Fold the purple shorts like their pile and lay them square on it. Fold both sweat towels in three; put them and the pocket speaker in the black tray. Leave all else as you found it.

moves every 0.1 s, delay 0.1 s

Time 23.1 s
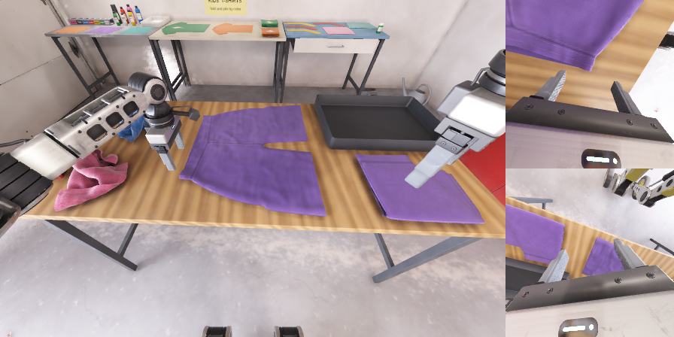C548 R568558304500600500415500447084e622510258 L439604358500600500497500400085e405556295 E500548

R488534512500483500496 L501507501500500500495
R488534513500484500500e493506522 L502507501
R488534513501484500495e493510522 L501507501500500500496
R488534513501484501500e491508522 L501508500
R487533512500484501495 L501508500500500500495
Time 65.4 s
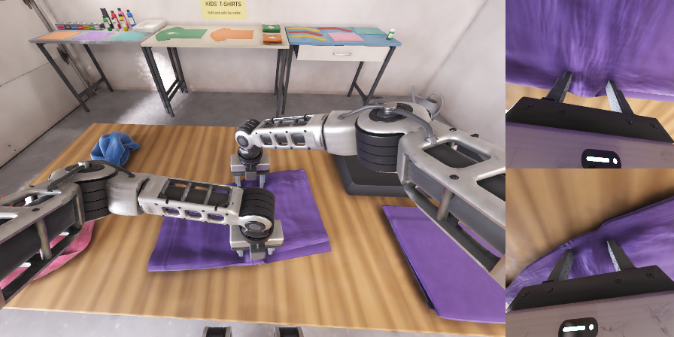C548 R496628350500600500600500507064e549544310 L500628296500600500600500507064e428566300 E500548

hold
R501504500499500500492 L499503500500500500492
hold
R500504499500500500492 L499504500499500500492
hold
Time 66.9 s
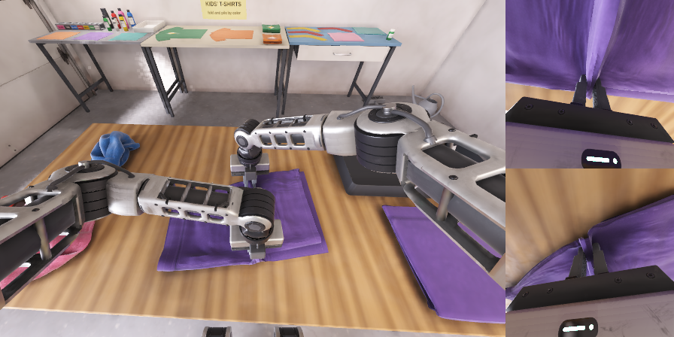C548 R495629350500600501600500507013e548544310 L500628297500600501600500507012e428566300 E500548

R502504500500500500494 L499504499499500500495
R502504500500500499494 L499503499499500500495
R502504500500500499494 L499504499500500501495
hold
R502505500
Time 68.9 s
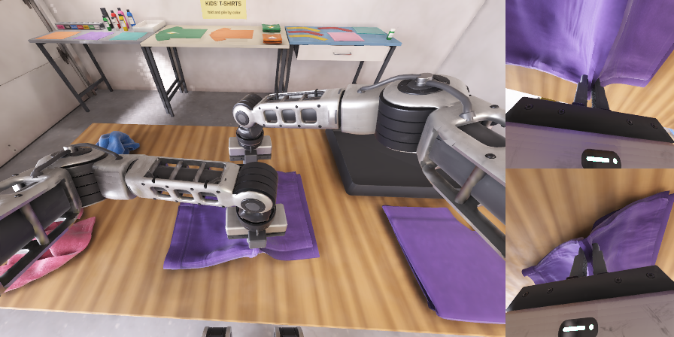C548 R496611349500600500600500506011e553534311 L499611296500600500600500507009e428559303 E500548

R500486500 L500485500
R500489500 L500489499
R500493500 L500494500
hold
hold
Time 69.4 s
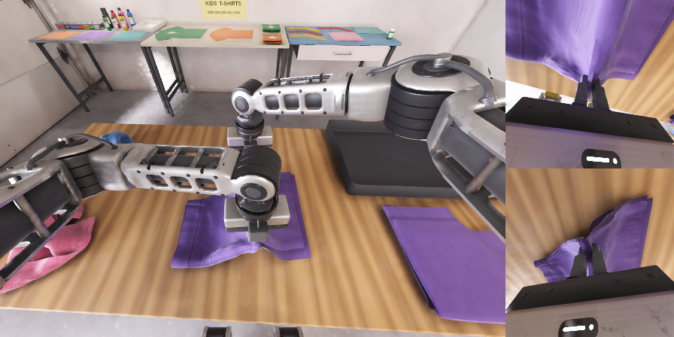C548 R496604349500600500600500507011e554530311 L499604296500600499600501507009e428556305 E500548

hold
R500495500 L500495500501501500500
R500489500501500500500 L501489500501501499500
R500485501 L501486500e500490503
R500485501 L500486500
R500485500 L499485501
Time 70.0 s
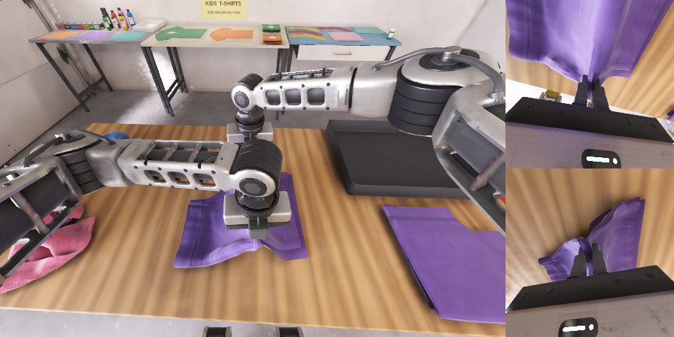C548 R496601349500600500600500506011e555528311 L500601296500600500600500506009e428554305 E500548

R500484500 L499484500
R501483501500501500500 L499483500500501500500e501484505
R501483500 L500483500e500476507
R501482500500501500500 L499482500500501500500
R501482500500502500500 L499482500500502501500
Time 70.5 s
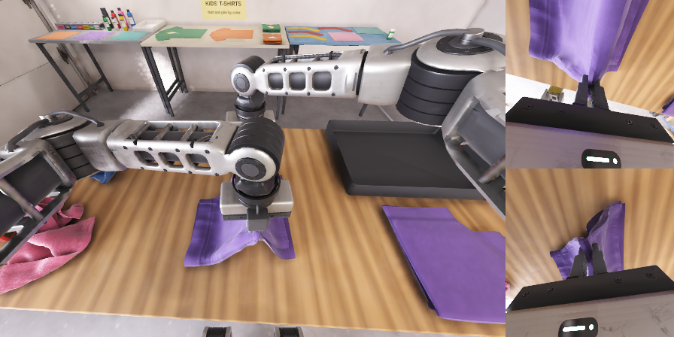C548 R496592349500600500600500506011e556524311 L499592296501600500600499505008e428546308 E500548

R502483500 L499482500
R502482501500502500500 L499483500499502500500e499482503
R503482501500502500500 L498483500500502500500e496477503
R503483501500503499500 L497483501500503500500e495481502
R505483500500505499500e503488498 L496483501500505500500
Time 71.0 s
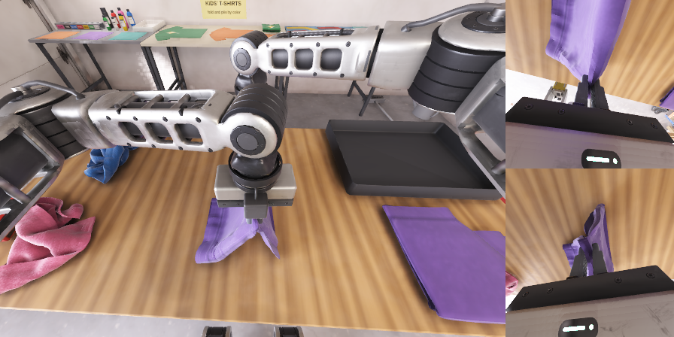C548 R497583350500600500600500502011e558519311 L499583296500600500600500502008e428537309 E500548

R506483500500507500500e505488498 L494483501500507500500
R509482500500509500500e508487497 L493482501500509500500
R511484499499510500500 L491483501500511500500e490485499
R513484499500512500500 L490483502500512500500
R514485498500514500500 L489484502500514500500e488484497
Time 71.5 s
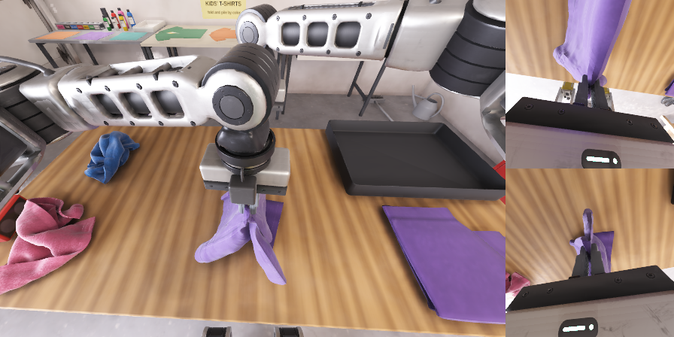C548 R501574350500600500599500489006e561513309 L495574297500600500599500488007e425530309 E500548

R515485497500515500500 L488485503500515500500e487487496
R515486496500516500500 L487487504500515500500e487489495
R515489495500515500500 L488489505500515501500e487489495
R514487496500515500490 L489487507500515500500e487484494
R513490494500515500500 L489489506500515500500e489490495
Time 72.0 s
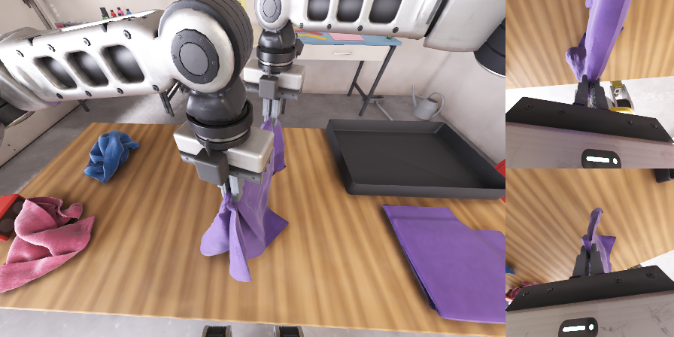C548 R509565348500600500593500462004e568508307 L489565299500600500592500462007e418523307 E500548

R513492494500515500500 L489491507500515500500e490497496
R513492493500514500500 L490492508500514500500e491498496
R512491493499514500500 L491492508500514500500e491498496
R512492492499515500500 L491491508500515501500e490491495
R512492491500515500500 L491492509500515501500e490487494
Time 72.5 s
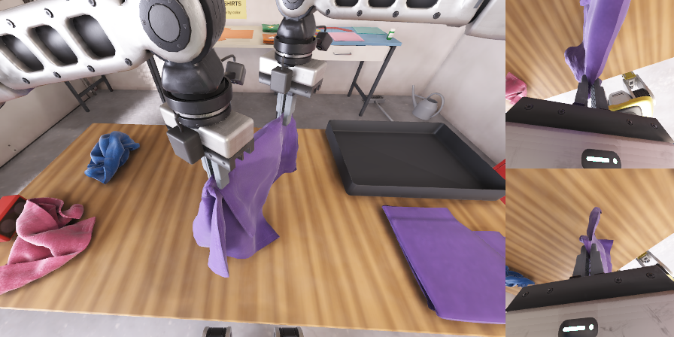C548 R516562345500600500579500439004e575505304 L483562303501600500579500439007e412521304 E500548

R511493490500515499500 L491492510500514500500
R510493490500515499500 L492492510500514500500
R509493490500514500500 L492493511500515500500
R509494490500514500500 L493494511500515500500
R508494489500514500500 L495495511500514500500e496494497
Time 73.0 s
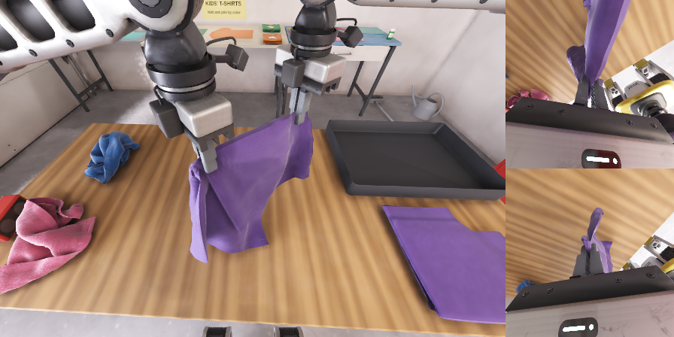C548 R522558340500600500560500420004e582502300 L479557308500600500559500420007e409518302 E500548

R507495488500514500500 L495495511500514500500e497488496
R507495488500514500500 L495494512501514500500e496491496
R507496489499514500500 L496495512501514500500
R506496489499514500500 L496496511500513500500
R505497489500513500500e507493493 L498497511500513500500
